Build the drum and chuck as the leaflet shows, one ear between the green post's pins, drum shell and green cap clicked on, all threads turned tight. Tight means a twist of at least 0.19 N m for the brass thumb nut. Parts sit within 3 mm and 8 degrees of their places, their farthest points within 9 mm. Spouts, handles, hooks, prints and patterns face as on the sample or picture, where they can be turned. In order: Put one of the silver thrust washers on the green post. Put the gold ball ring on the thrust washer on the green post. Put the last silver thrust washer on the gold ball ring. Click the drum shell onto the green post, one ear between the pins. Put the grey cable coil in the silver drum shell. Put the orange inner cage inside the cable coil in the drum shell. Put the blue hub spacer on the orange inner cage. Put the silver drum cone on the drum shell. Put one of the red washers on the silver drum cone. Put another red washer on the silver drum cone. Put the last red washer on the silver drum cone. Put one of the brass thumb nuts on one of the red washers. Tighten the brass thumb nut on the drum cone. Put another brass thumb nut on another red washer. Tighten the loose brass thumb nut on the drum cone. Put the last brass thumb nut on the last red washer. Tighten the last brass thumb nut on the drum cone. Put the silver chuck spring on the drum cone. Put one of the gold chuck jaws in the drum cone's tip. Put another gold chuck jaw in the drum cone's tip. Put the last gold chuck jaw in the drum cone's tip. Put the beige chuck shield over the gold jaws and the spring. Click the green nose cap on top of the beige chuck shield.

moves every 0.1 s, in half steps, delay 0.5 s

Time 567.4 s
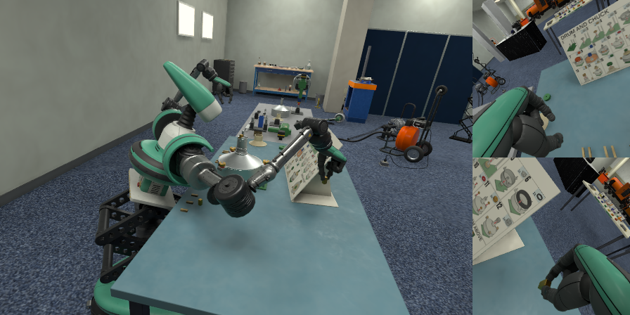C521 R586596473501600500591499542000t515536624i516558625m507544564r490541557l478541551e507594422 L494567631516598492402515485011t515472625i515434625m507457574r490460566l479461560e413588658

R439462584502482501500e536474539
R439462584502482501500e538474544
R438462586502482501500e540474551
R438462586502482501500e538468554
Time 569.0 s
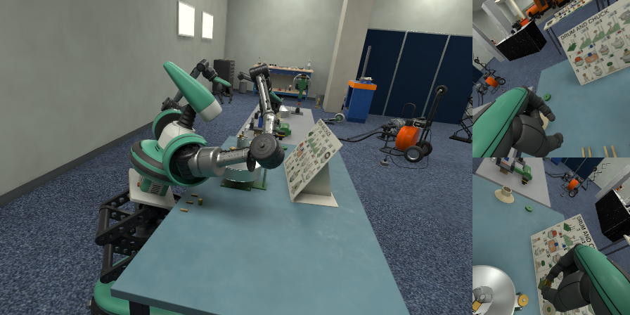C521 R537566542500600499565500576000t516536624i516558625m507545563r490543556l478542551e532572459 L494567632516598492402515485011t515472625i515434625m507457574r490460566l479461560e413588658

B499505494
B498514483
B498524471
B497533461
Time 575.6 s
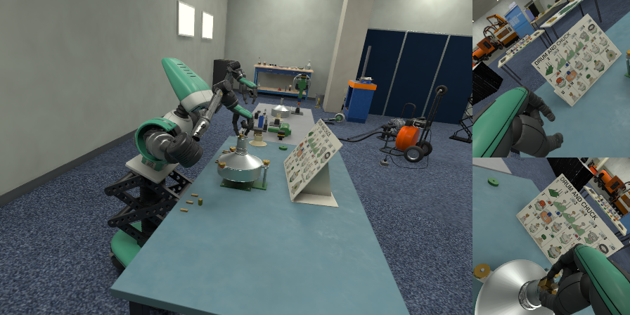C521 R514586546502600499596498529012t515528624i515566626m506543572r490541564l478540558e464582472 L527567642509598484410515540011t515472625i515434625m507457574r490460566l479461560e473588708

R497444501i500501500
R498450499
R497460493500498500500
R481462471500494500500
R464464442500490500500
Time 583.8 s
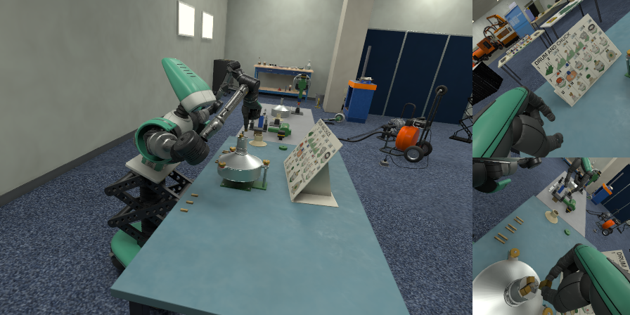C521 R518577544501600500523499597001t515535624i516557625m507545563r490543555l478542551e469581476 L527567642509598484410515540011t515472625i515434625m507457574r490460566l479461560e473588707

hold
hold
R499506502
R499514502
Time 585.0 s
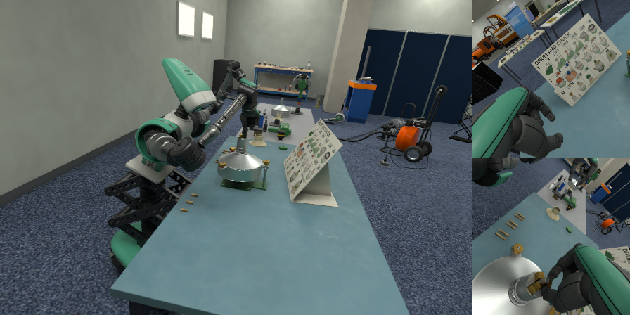C521 R518585544502600501524499597001t515535624i516557625m507545563r490543555l478542551e466586472 L527567642509598484410515540011t515472625i515434625m507457574r490460566l479461560e474588707

Rt500499500i500501500
Rt500499500i500501500
Rt500498500i500502500
Rt500498500i500502500
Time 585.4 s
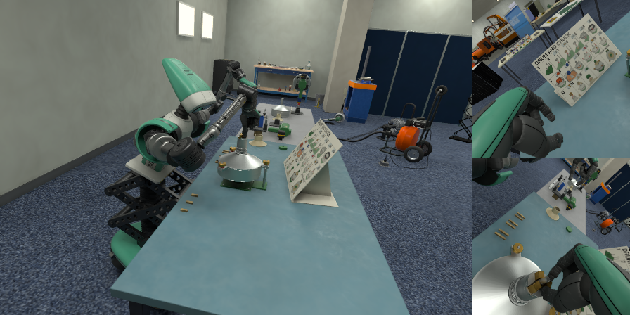C521 R518585544502600501524498597001t515535624i516557625m507545563r490543555l478542551e466586472 L527567642509598484410515540011t515472625i515434625m507457574r490460566l479461560e474588707

Rt500494500i499507500m500500502r500499501l500499501
Rt500493500i499508499r500499502l500500503
Rt500493500i499508499m500499507r500498506l500499504
Rt499494501i499503500m500499504r500499504l501498506
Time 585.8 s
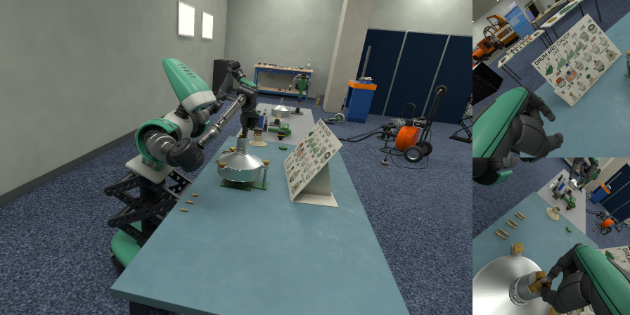C521 R518585544502600501524498597003t515534624i516558626m507545563r490543555l478542551e466586472 L527567642509598484410515540011t515472625i515434625m507457574r490460566l479461560e474588707

Rt500499501i500499501m500498505r500498506
Rt500502501m500499504r500499505l501500502
Ri500498500l500500502
Rr500500502
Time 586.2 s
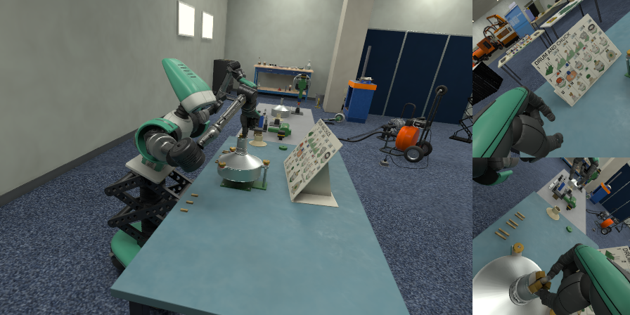C521 R518585544502600501524499597012t515529624i515565625m507545565r490542557l478542553e466586472 L527567642509598484410515540011t515472625i515434625m507457574r490460566l479461560e474588707

Rm499501502r500500501
Rt500501499r500500501l501499501 Lt500504501i500494502m499499504
Lt499516502i501485503m499495523
Lt500526501i504472501m497472544
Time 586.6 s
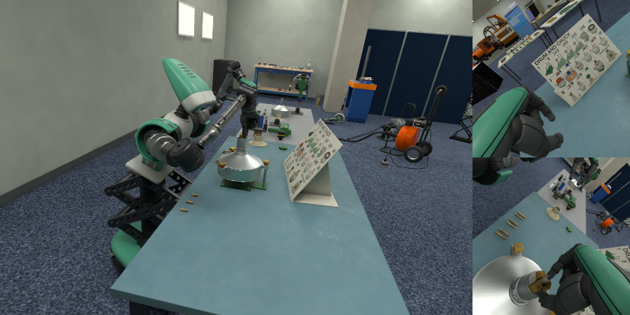C521 R518586544502600501524499597013t515526625i515566626m507542571r490540564l478540558e466586472 L527567642509598484410515540011t515472625i515434625m507457574r490460566l479461560e474588707

Rm500500501 Lt500534498i508468498m498449545
Lt501526497i507478497m499450527
Li505487497m502467508
Lm503483500
Lt500502499m502490499
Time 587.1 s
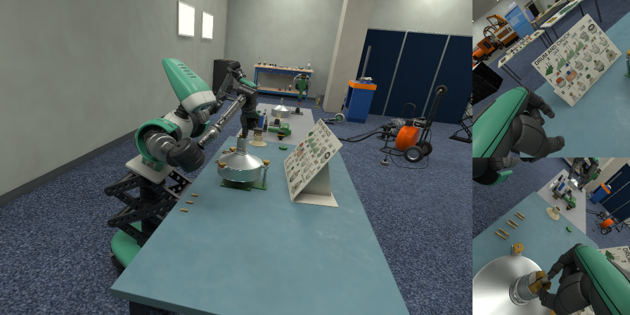C521 R518586544502600501524499597012t515528624i515566625m506543573r490540566l479539560e466586472 L527567642509598484410515540019t515477626i515428627m506456581r490460566l479461560e474588707

hold
R499492502 L502504504t499491501i500505501m500506500
R499478502 L506512513t500486501i500511501m500512500
R500460500 L513526528502498501500t500485501i500512500m500512500
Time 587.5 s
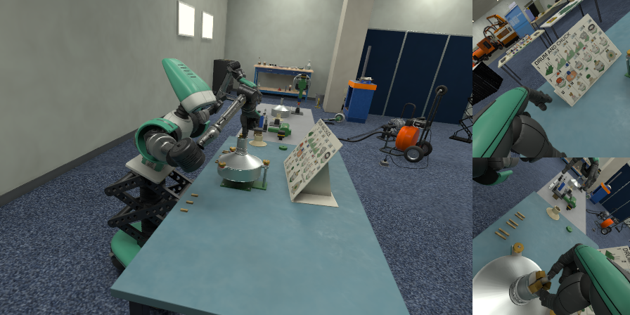C521 R518586544502600501524498597011t515528624i515566625m506543574r490540566l479539560e466586472 L527567642509598484410515540096t515511624i523395625m504402626r490460566l479461560e474588707

R500448500 L522542546503496502500t500494500m500510500
R498446499500502500500e507470514 L528556559504494505500t500496500i500501499m500505500
R498456496500506500500e499470509 L532564567504490505500i500501500m501500500
R492468487500512500500 L533566570507490504500i500504500m500502500
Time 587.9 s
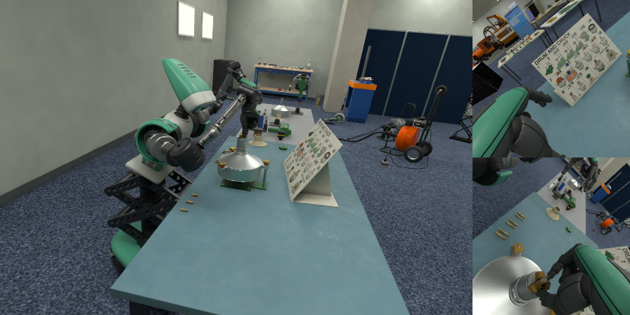C521 R518585544502600501524498597011t515528624i515566625m506543574r490540566l479539560e466586472 L527567642509598484410515540096t515510623i524396625m506396625r490460566l479461560e473589707

R486478474503522499500 L534568571507490504500m500502500
R481484463504530498500 L535568569507490504500e468522505
R480488458503534495500 L535566569507490504500e473520504
R478490457503536495500 L534566571507490504500
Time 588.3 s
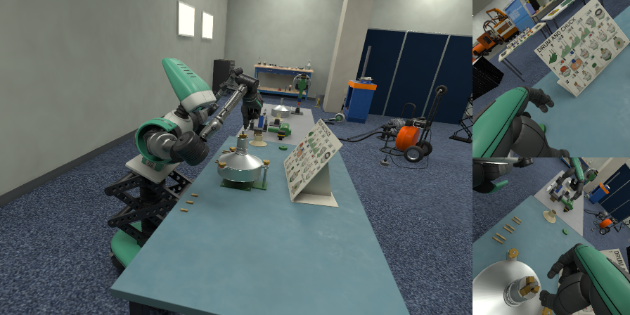C521 R518574543502600501526498597011t515528624i515566625m506543574r490540566l479539560e468581475 L533577653507599487408512537072t515496624i523408625m506410625r490460566l479461560e467594710

R477490458504538498500 L534566571507490504500
R477494458504538498500 L534568568508490503500
R478496457504536498500 L531570564508490503500
R478496457506536499500 L526568554508492503500
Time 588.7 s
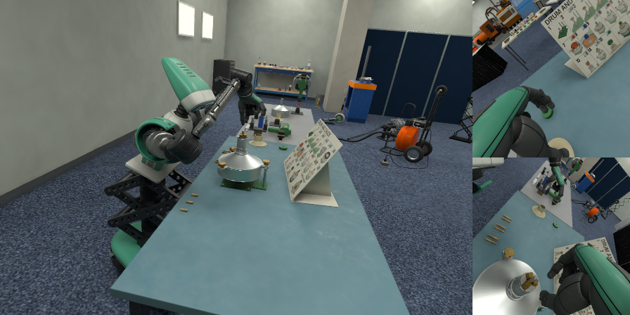C521 R515570538504600502542496591011t515528624i515566625m506543574r490540566l479539560e463579472 L540593669504600492405507531068t515495624i523412625m506411625r490460566l479461560e457598712

R478496457506538499500e446506480 L520562542
R478498457506538499500e448504484 L513550528503498499500
R477498458506536499500e453506488 L505536511500498500500
R478498457506536499500e455508489 L500522500
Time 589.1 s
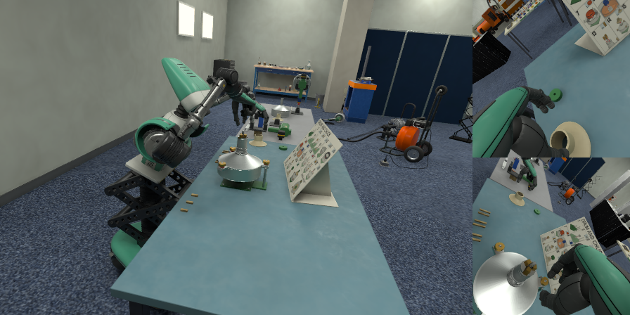C521 R510568529507600504566492575011t515528624i515566625m506543574r490540566l479539560e452580466 L548607684501600497403502524068t515495624i523412625m506411625r490460566l479461560e453600712

R478498457506536499500 Le497506501
R478496457506536499500 L498500499
R478498457506536499500
R480498458507536500500
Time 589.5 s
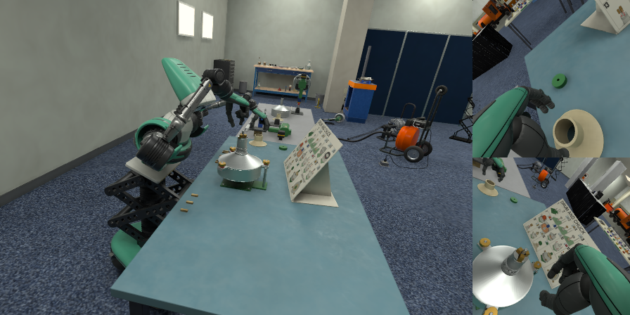C521 R506568519510599506584489554011t515528624i515566625m506543574r490540566l479539560e441582462 L552620692500600500402500521068t515495624i523412625m506411625r490460566l479461560e450601713

R479498459507536500500
R477496458506532499500
R476498453504526501500
R477498456503518502500
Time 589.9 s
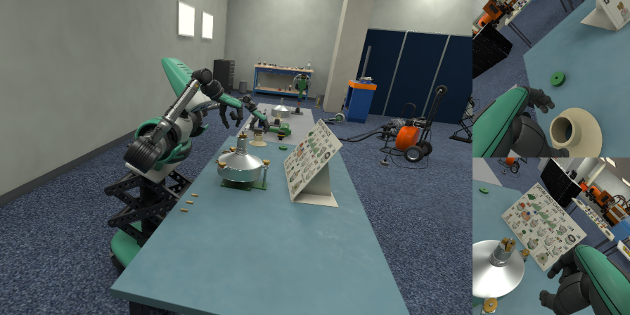C521 R502568511512599507594486532011t515528624i515566625m506543574r490540566l479539560e432584460 L551622692500600499402500520068t515495624i523412625m506411625r490460566l479461560e449602712

R483498464
R490498479
R496500492
hold
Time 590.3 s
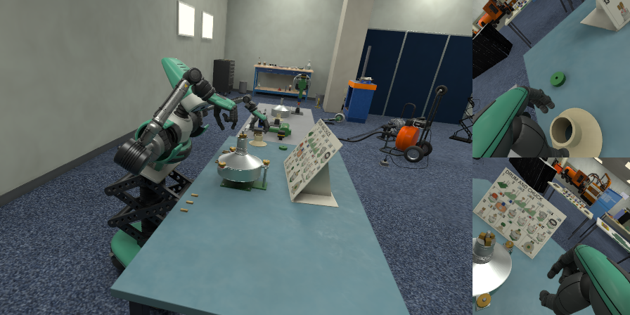C521 R497567501515598509599484503011t515528624i515566625m506543574r490540566l479539560e424586459 L552622692500600499402500520068t515495624i523412625m506411625r490460566l479461560e449602712

hold
L502510501
L503520502
L503534502
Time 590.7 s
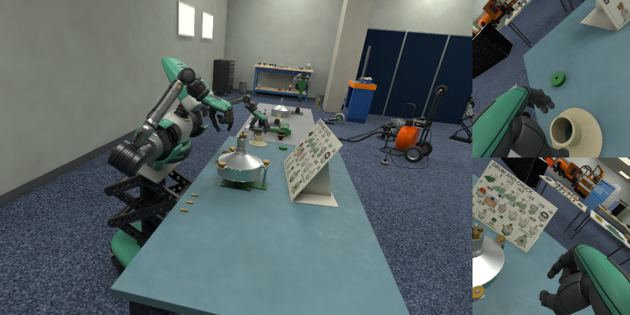C521 R494567495515598510599485497011t515528624i515566625m506543574r490540566l479539560e419588459 L552622692500600500402500520068t515495624i523412625m506411625r490460566l479461560e449602712

L503540499
L501534498
L500522500t500497500i500504500m500503500
L499510502t500495500i500506500m500505500
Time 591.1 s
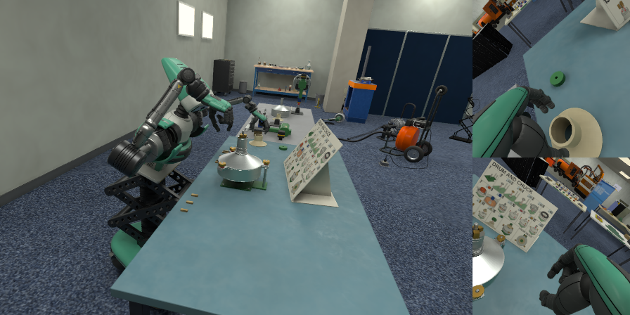C521 R494567495515598509599485498011t515528624i515566625m506543574r490540566l479539560e419588459 L552623692500600500402500520068t515495624i523412625m506411625r490460566l479461560e449602712

L500504500501500498500t500495500i500506500m500505500
Lt500495500i500506500m500505500
Lt500495500i500505500m500505500
Lt499500500i500505500m500505500
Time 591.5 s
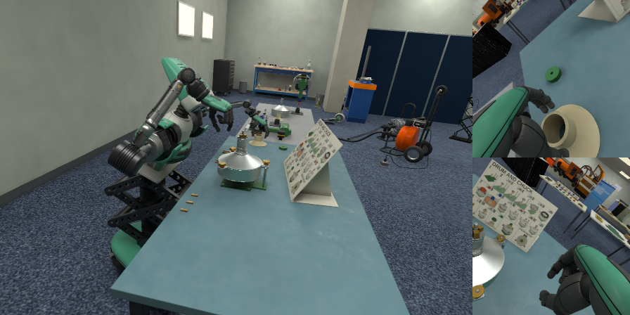C521 R494567495515598509599485498011t515528624i515566625m506543574r490540566l479539560e419588459 L552631692500600500402500520068t515495624i523412625m506412625r490460566l479461560e448602712

Lt500502500i500505500m500505500
Li500499500m500505500
Lt500501500m500505500
Li500498500m500505500
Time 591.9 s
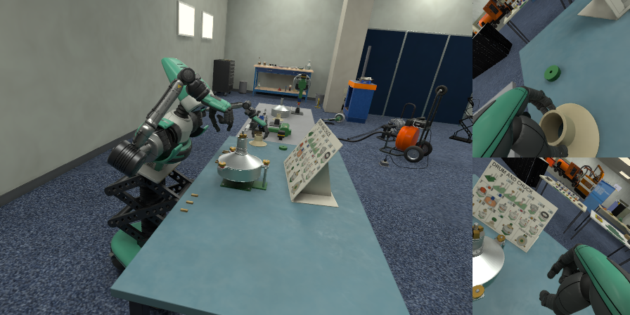C521 R494567495515598509599485498011t515528624i515566625m506543574r490540566l479539560e419588459 L552632692500600500402500520057t515490624i523419625m506417625r490460566l479461560e447602712

Lt500494500i500503500m500502499
Lt501484499i500508499m500505498r500500497l500500498
Lt501476497i499511499m500508497l501500497
L500496500i499510499m500510497r500500497
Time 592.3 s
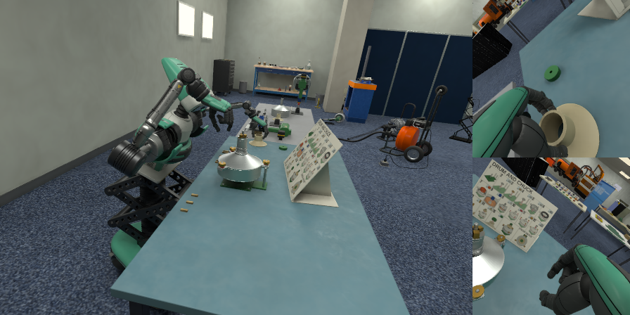C521 R494567495515598509599485498011t515528624i515566625m506543574r490540566l479539560e419588459 L553632692501600500402500520053t515491624i523422625m506424625r490460566l479461560e447602712

L500482500t501477497i499512499m500512497r500500497l501499497
L498462499i499512498m500513497r500500497
L498432499r500500497l500500498
L499408502500504500500t501477496r500500497l500500498
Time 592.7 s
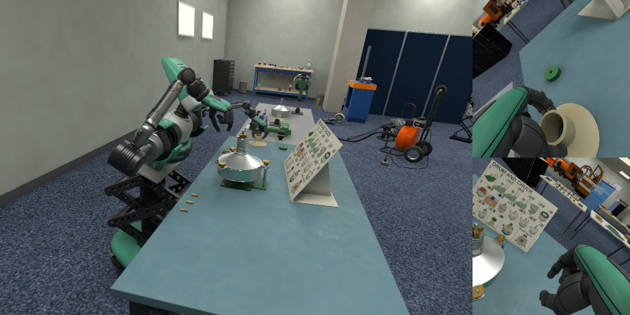C521 R494567495515598509599485498011t515528624i515566625m506543574r490540566l479539560e419588459 L552632692500600500402500520049t515488624i524424625m506425625r490460565l478461558e447602712

L500394500500508500500
L500390500502512501500i499510498m500511497r500499497l500499498e553490497
L501390498502516501500
L499390494500518500500
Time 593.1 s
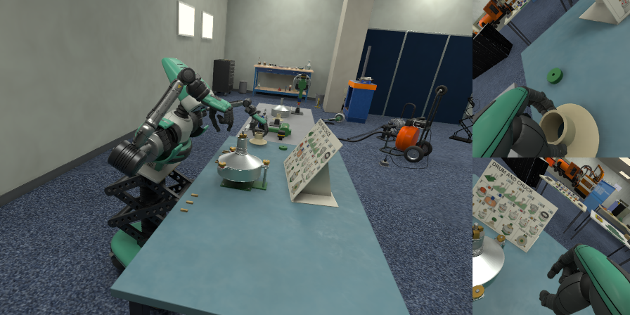C521 R494567495515598509599485498011t515528624i515566625m506543574r490540566l479539560e419588459 L552627692500600500402500520048t515488625i524425625m506425625r490460561l479460555e448601713

L497392483500518500500t502477496r499499499l500499499
R498498499 L491396470500518500500
L487408448500520500500
L484424427500520500500i499511498r500498499
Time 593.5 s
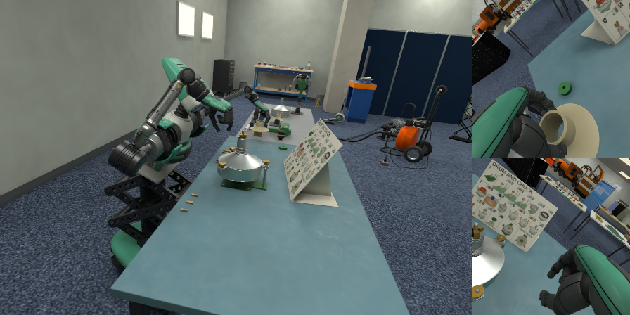C521 R494567495515598509599485498011t515528624i515566625m506543574r490540566l479539560e419588459 L552607692501600500403500526047t515488625i524425625m506426625r490460558l479460553e456599712

L481446410502518501500e534472482
L476464400500518500500
L474478396500520500500
L475488394499520502500
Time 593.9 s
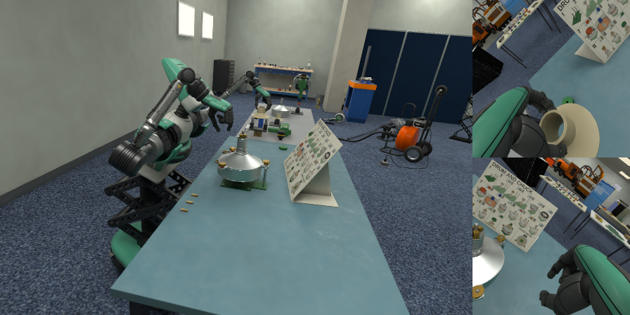C521 R494567495515598509599485498011t515528624i515566625m506543574r490540566l479539560e420589459 L551584689501600500408500538048t515488625i524425625m506425626r490459557l478459552e469593709

L475492394499518502500
L475492394499518502500
L473490393498520499500e529478478
L474488391498520499500e532474473
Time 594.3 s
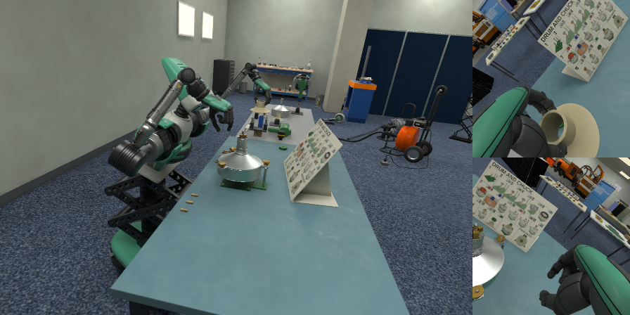C521 R494567495515598509599485498011t515528624i515566625m506543574r490540566l479539560e419588459 L547571670501600500414500551047t515488625i524425625m507425626r490457556l478458551e478587706

L475488394499520502500e536472468
L475490394499520502500
L475490394498518499500
L475490394498518499500
